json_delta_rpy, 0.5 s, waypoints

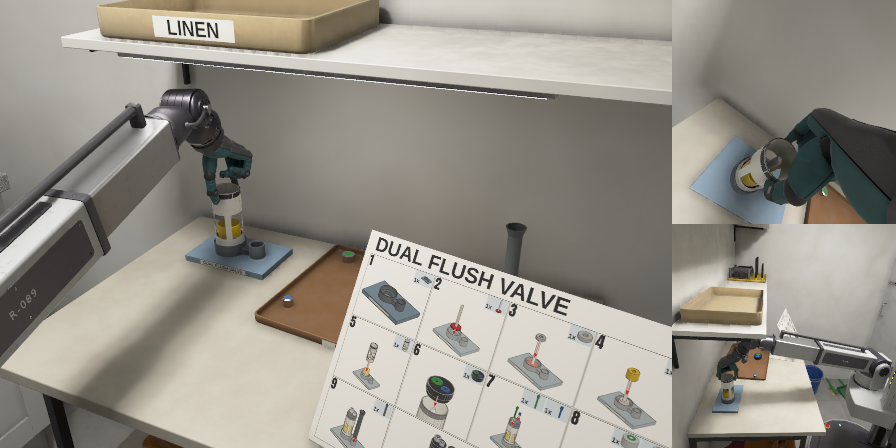R 713 397 150, 0 0 -100, 92 39 0, 29, tips 14 12 122, 15 80 123, 7 31 73, -8 28 67, -17 30 58. Base. Camera 119 -657 661, 57 69 -44, 76 -65 -1

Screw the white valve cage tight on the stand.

{"arm": {"position": {"x": -0.4, "y": -0.8, "z": 0.4}, "rotation": {"roll": 0.2, "pitch": -0.5, "yaw": -63.9}, "grip": 0.15, "thumb": {"thumb_x": 1.2, "thumb_y": 12.1, "thumb_z": -1.3}, "index": {"index_x": 1.2, "index_y": -16.0, "index_z": -1.2}, "middle": {"middle_x": 0.0, "middle_y": 0.8, "middle_z": -2.5}, "ring": {"ring_x": 0.0, "ring_y": 0.8, "ring_z": -2.6}, "little": {"little_x": 0.1, "little_y": 1.0, "little_z": -0.5}}, "base": {"forward": -0.1, "left": 0.0, "turn_left": 0.0}}
